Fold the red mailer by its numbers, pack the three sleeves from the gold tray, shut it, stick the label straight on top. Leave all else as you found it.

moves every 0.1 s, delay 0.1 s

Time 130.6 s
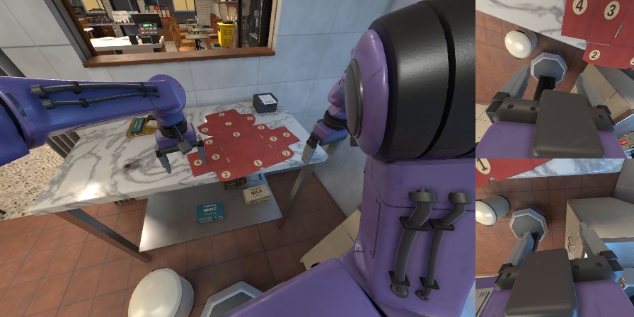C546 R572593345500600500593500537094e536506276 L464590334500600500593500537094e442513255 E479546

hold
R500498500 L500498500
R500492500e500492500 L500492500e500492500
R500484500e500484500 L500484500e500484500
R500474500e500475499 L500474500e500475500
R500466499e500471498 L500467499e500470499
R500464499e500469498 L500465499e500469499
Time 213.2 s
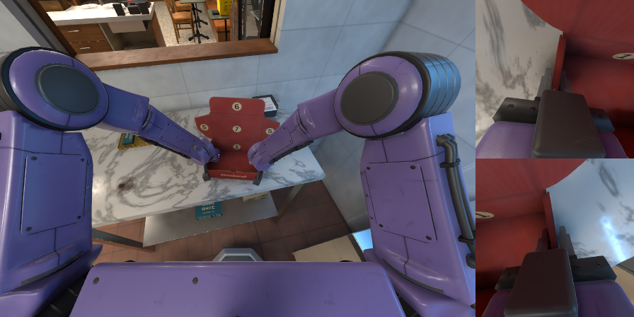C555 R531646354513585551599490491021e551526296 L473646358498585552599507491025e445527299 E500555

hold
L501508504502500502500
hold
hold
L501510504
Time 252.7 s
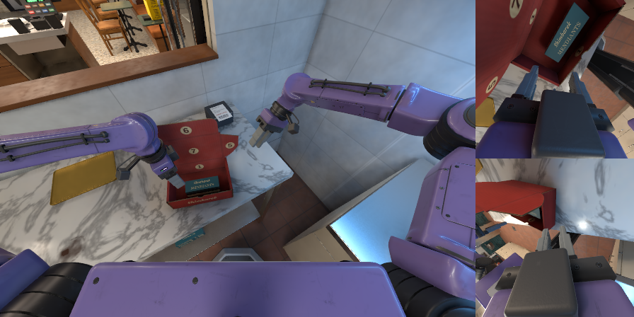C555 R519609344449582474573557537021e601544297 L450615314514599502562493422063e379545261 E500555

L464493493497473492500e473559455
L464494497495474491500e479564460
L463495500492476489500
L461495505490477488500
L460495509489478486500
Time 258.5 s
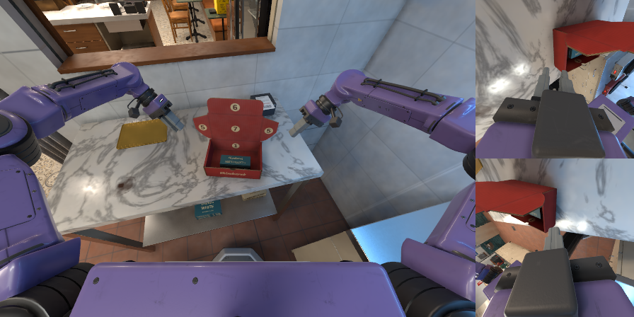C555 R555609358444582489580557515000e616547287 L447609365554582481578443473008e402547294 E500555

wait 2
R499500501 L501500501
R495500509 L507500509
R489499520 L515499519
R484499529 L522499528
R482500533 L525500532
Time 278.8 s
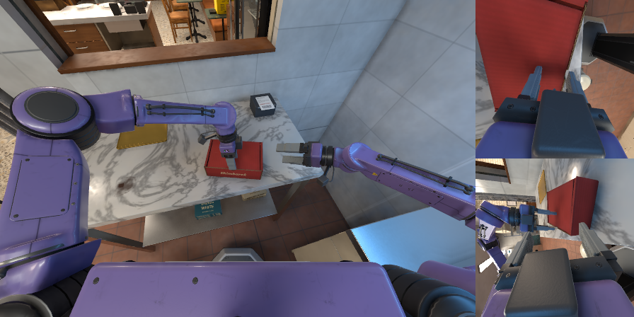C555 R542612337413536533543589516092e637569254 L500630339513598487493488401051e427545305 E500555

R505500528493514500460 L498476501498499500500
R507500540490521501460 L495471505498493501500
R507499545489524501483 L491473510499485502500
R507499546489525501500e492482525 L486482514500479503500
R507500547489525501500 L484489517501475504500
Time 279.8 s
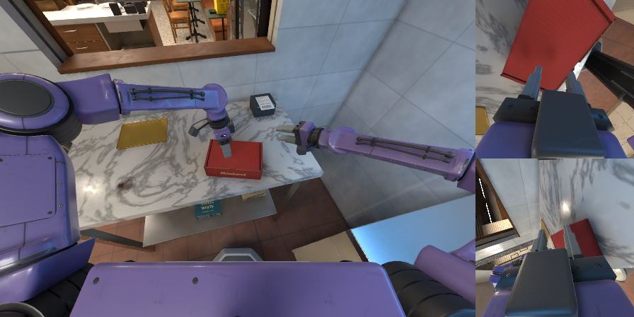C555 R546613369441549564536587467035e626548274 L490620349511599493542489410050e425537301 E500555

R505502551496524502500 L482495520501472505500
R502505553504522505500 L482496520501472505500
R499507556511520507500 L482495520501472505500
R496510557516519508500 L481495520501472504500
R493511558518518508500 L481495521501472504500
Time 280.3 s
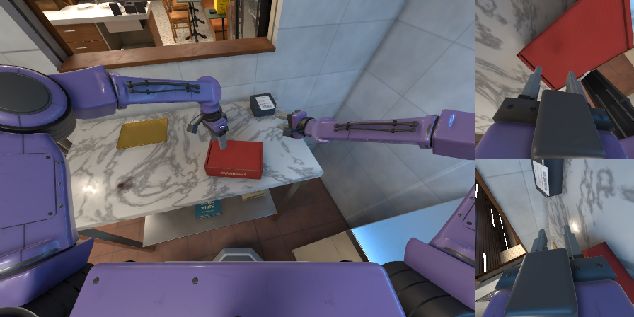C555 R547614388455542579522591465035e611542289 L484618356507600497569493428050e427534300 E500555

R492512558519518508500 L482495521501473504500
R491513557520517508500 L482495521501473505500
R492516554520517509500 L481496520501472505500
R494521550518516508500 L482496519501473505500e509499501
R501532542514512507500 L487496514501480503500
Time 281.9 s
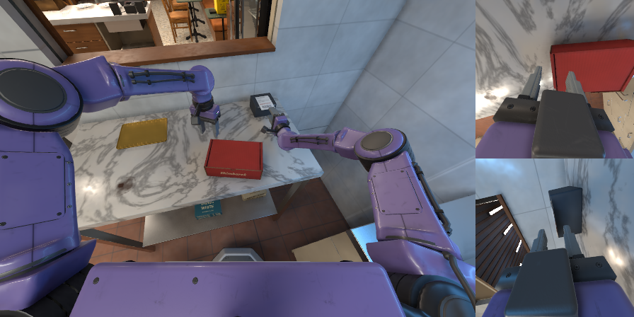C555 R546630417477509597502600491035e589571308 L475616366500600500594500467050e431532300 E500555

hold
hold
L499500499
hold
hold
R500500501 L500500500500500500480
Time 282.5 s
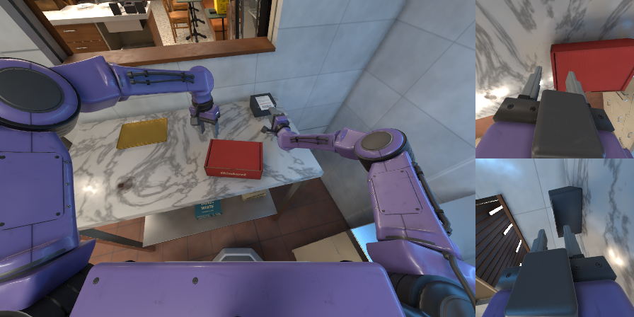C555 R546630417477509597502600491035e589571308 L475616365500600500594500467050e431532299 E500555

R497501511
R495502522
R493503530
R492504530 L500500500
R494502522
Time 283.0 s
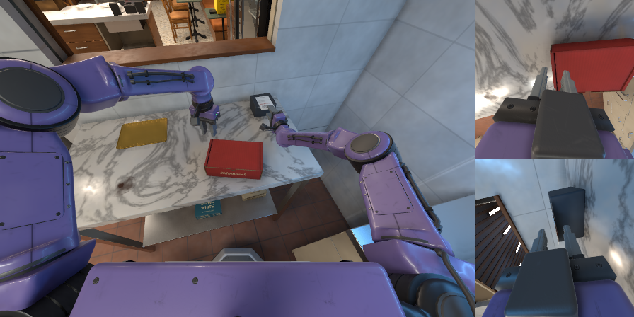C555 R544631426477509597502600491035e583576309 L475616365500600500594500467030e431532299 E500555

hold
R499500505 L500499499
hold
hold
hold
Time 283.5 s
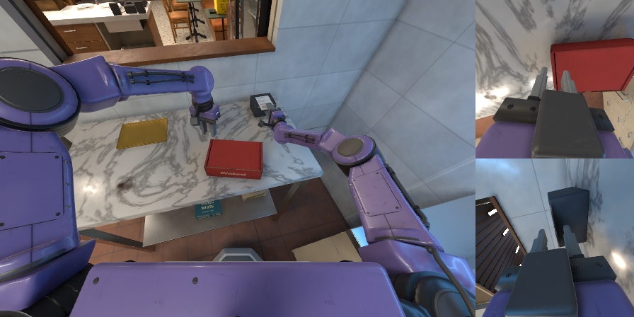C555 R543631428477509597502600491035e580579309 L475615365500600500594500467030e431532299 E500555

R500500500500500500496
hold
R500500500500500500496
hold
R500500500500500500496
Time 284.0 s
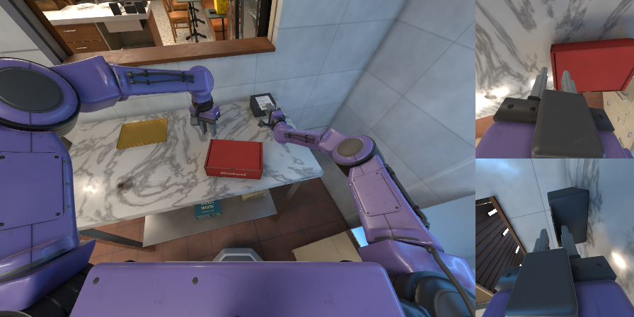C555 R543631428477509597502600491027e580579309 L475615365500600500594500467030e431532299 E500555

hold
R500500499500500500496
hold
R500499500500500500496
hold
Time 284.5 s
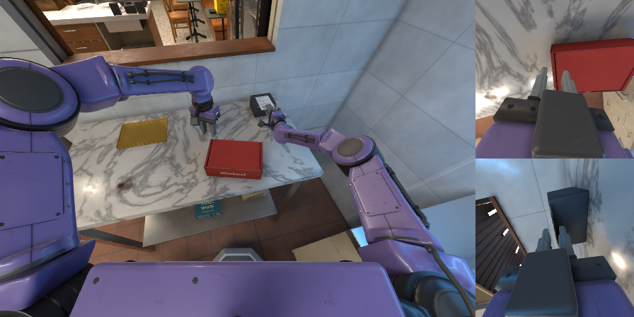C555 R543631428477509597502600491015e580578309 L475616365500600500594500467030e431532299 E500555

R500499500500500500496
hold
R500500500500500500497
hold
R500500500500500500497
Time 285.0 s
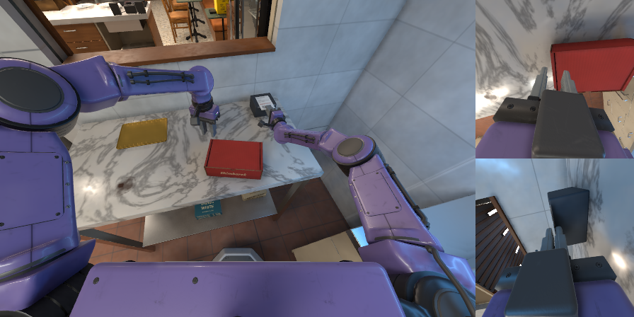C555 R543631428477509597502600491007e580578309 L475616365500600500594500467030e431532299 E500555

hold
hold
hold
R500500499
R500493499
R500483499
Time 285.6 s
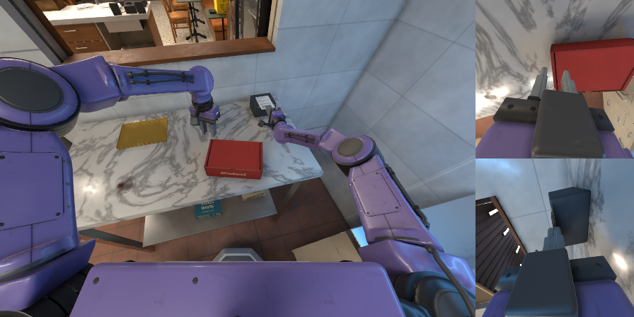C555 R543630428477508597502600492000e580578309 L475616365500600500594500467030e431532299 E500555

R500474499
R500468499
R499468496
R497469493
R489471478499502500500
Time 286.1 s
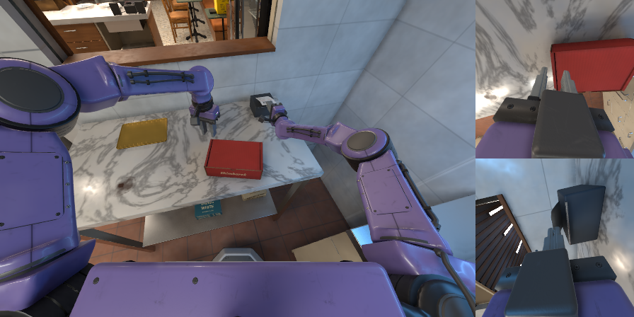C555 R543620427477509597502600491000e584570309 L475615365500600500594500467030e431532300 E500555

R481474461498504500500
R474477445496507500500
R471481436496508499500
R470483432495508499500
R471486431495508499500
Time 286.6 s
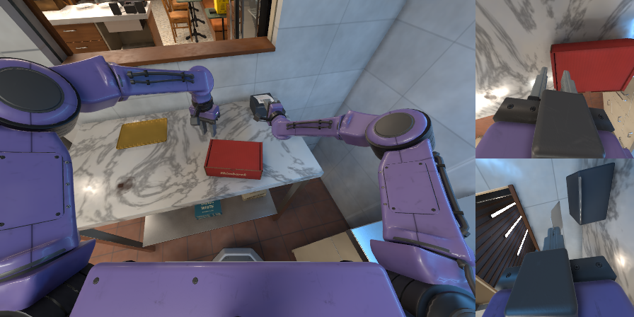C555 R536612412483512598501599488000e587552306 L475615365500600500594500467030e431532299 E500555

R470488431495508499500
R470491430495508499500
R469495429496508499500
R470498428496508499500
R469502428496508499500
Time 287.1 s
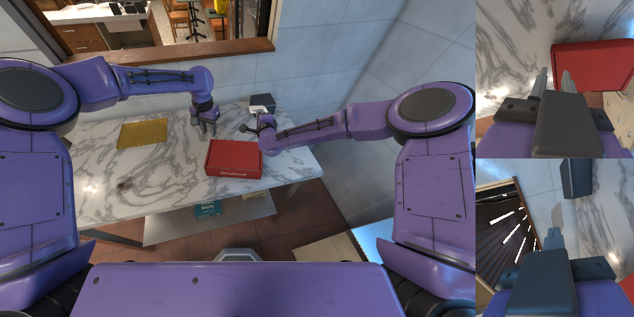C555 R524608386492518598500598482000e581539303 L475616365500600500594500467030e431532299 E500555

R469504429496508500500
R469505429496508500500
R469505429496508500500
R468507430496507499500
R467510435496507499500
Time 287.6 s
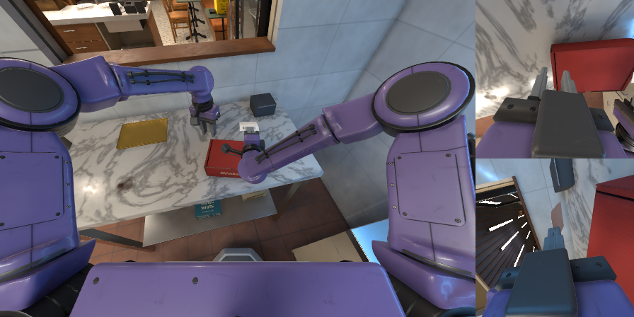C555 R513609359502523597499597477000e566533301 L475616365500600500594500467030e431532299 E500555

R465516449
R466520466
R474518482
R484511492
hold
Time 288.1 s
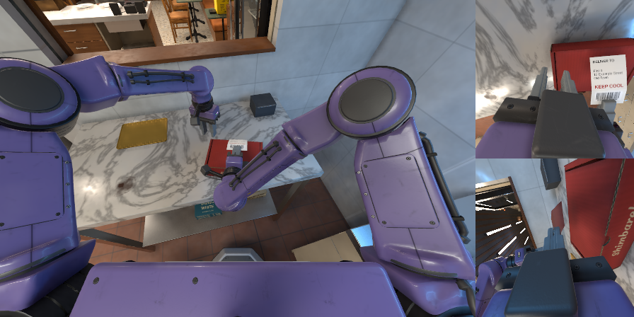C555 R502614344507526596499597474000e550536301 L475616365500600500594500467030e431532299 E500555

hold
hold
hold
R500507500 L515504498
R500515499 L531507496
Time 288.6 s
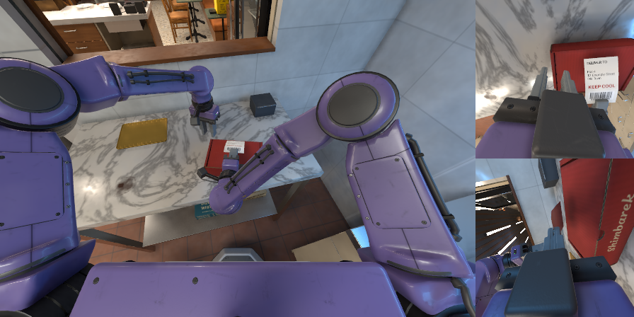C555 R501615343507526596498597474000e549536301 L475615365500600500594500467030e431532299 E500555

R500521497 L546510494
R501523494 L553511493
R501523493 L555512492
R500522492e489517504 L553513492e535512507
R499517494e493515504 L542518492e528514507
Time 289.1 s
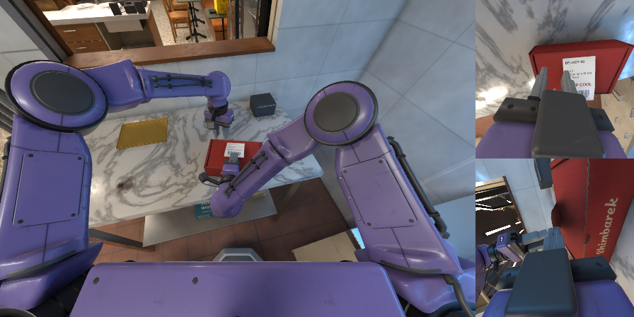C555 R501623342507526596498597474000e544542302 L491619363500600500594500467030e444534302 E500555

L530524492
L519527493
L512526494
L506522497
L503518498
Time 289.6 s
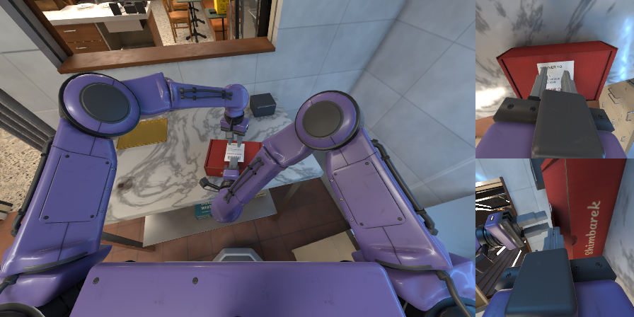C555 R501626341507526596498597474000e544544303 L502628360500600500594500467030e450539304 E500555

L501512499
hold
hold
hold
R500500500500500500512
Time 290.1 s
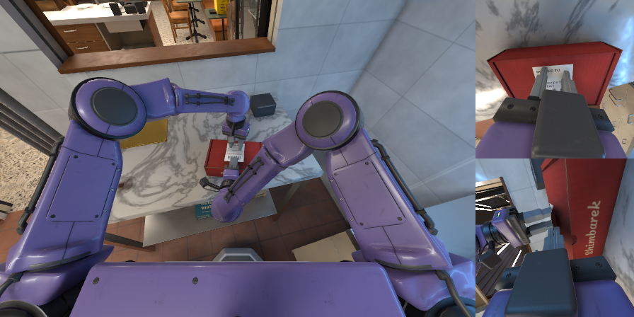C555 R501626341507526596498597474000e544544304 L502631360500600500594500467031e451540304 E500555

hold
hold
hold
R500500500
R499498493
R499496485
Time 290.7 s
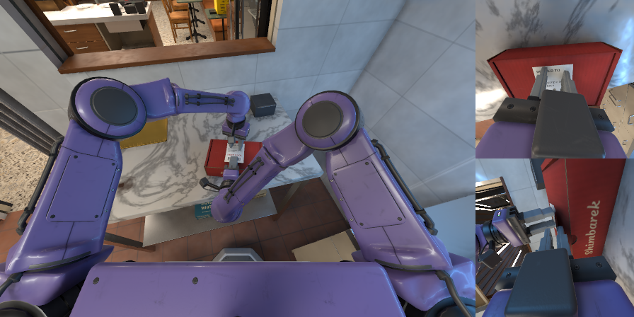C555 R501626341507526596498597474012e544544303 L502631361500600501594500467031e451540305 E500555

R498494477e495497497
R501492475e498497498
R514487478e509490499
R531481484e523480499
R548478493
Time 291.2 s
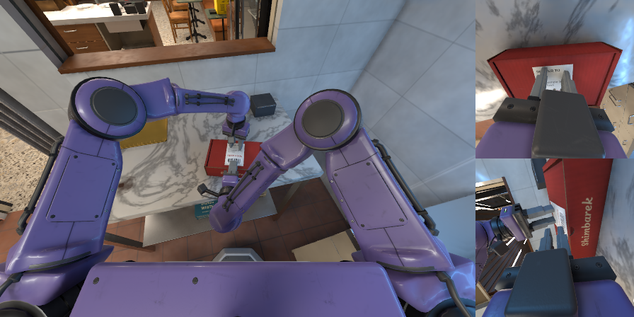C555 R503622332507526596499597474012e545541303 L502631361500600501594500467030e451540305 E500555

R559479502e545468495
R566482512e553469494
R569486521500501500500e559473492 L499503499
R567489531500502500500e564479491 L499498494
R565492537500503500500e565485489 L498492486
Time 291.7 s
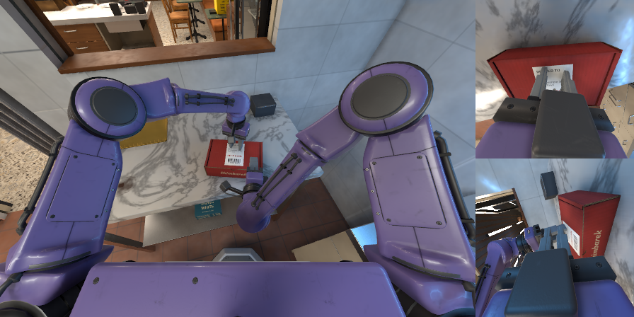C555 R524616335507526596498597474012e564531301 L502631360500600501594500467030e451540304 E500555

R565493539500505500500e565489486 L498492475
R568493536500506500500e563491482 L497494468
R570493530500506500500 L497502472
R569494525500506500500 L498510481
R552496517 L499511492
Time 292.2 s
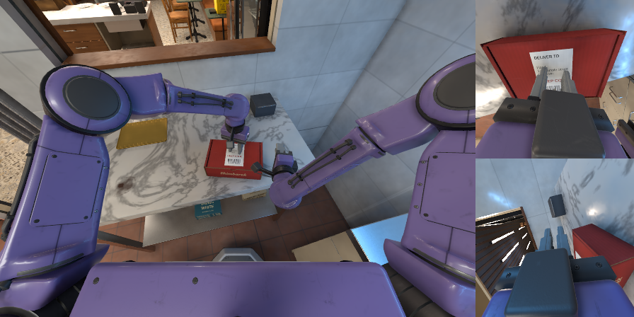C555 R549613349513526596497597475012e588527294 L501629352500600501594500467030e448533301 E500555

R532498510 L500507496
L499497493
R503500502500501500500 L498491486
L497491475
L497493468e491482489
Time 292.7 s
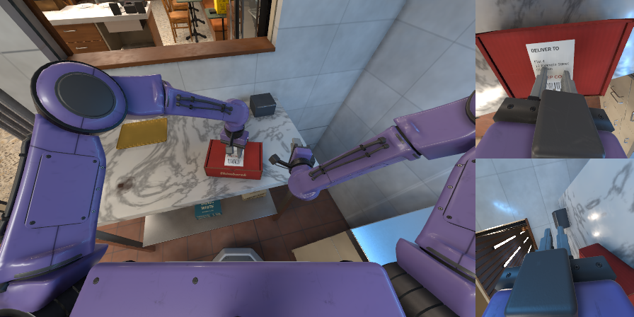C555 R559612352516526595496597474012e594526290 L501629347500600500594500467030e447531299 E500555

R500499499 L498503472e494489493
L499510481e498497499
L499511492
hold
hold
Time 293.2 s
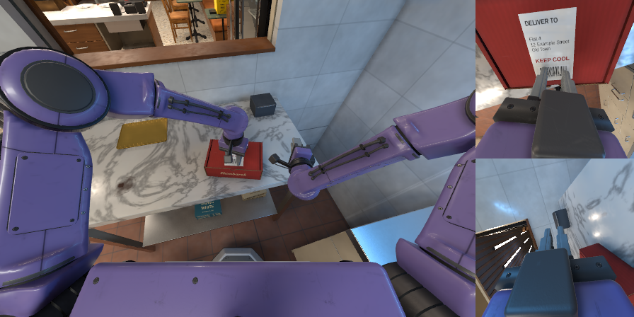C555 R559612352516526595496597475012e593526291 L500631340500600500594500467030e446528298 E500555

hold
hold
hold
R500500500500500500538 L498489500
L494476500
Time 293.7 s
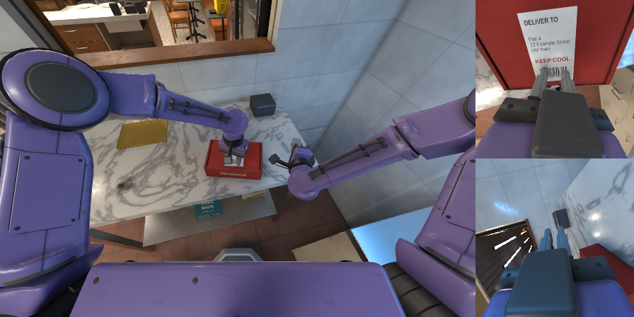C555 R559612352516526595496597475023e593526291 L500631340500600500594500467030e446528298 E500555

R500500500 L481464502
L465461502
L448465504e455483482
L436471505e448487481
L430475506e445491479
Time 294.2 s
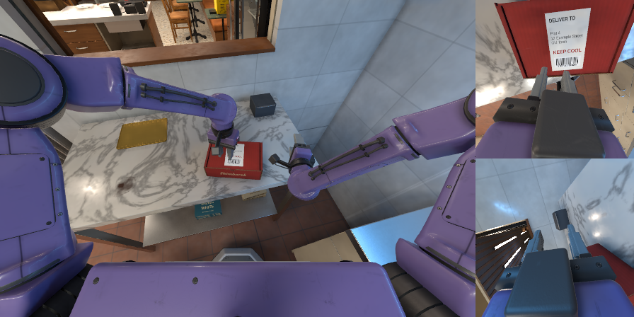C555 R559612352516526595496597475050e593526291 L488618341500600500594500467030e434522292 E500555

L427478506e446493477
L426478506e448496475
L429480505e452498475
L447485503e465500481
L468491502
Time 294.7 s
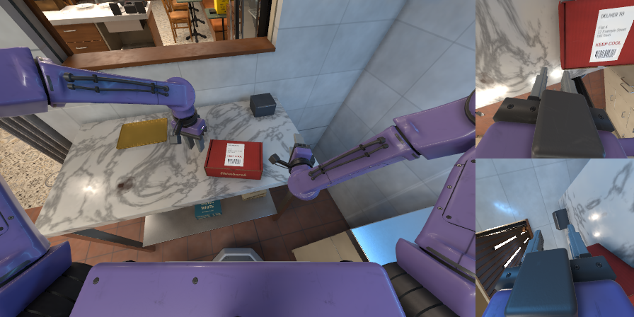C555 R559612352516526595496597475050e594526291 L460610343501600500594499467030e415520283 E500555

hold
L496499501
hold
hold
hold
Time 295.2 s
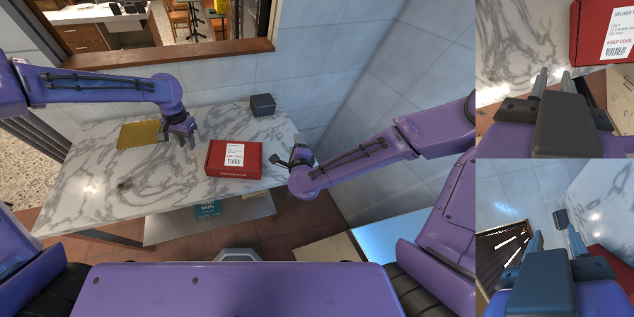C555 R559612352516526595496597475050e593526291 L458610344500600500594500467030e412520282 E500555

hold
R499499500 L499500500
hold
hold
hold
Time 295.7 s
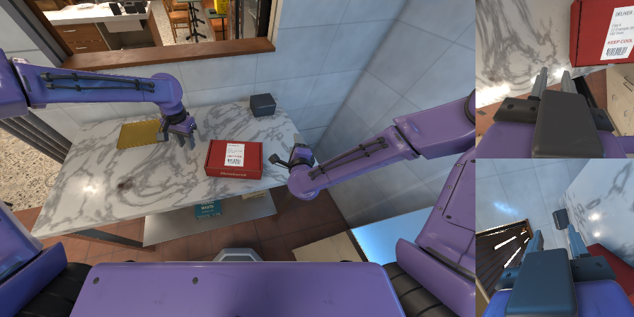C555 R559612352516526595496597475050e593526291 L458610344500600500594500467030e412520282 E500555

hold
hold
hold
hold
hold
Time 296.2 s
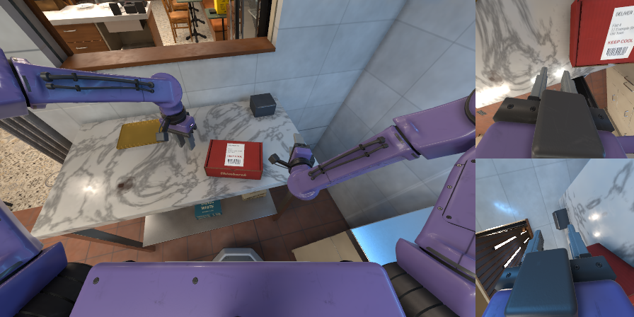C555 R559612352516526595496597475050e593526291 L458610344500600500594500467030e412520282 E500555

hold
hold
hold
hold
hold
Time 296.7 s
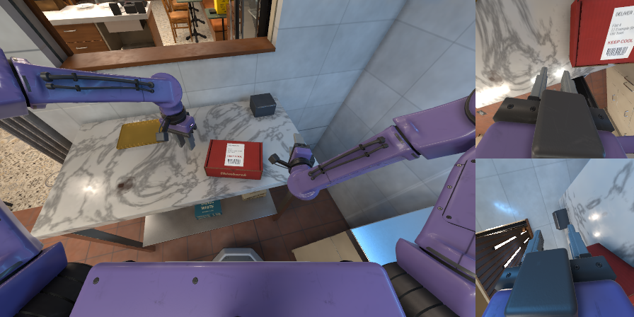C555 R559612352516526595496597475050e593526291 L458610344500600500594500467030e412520282 E500555

done
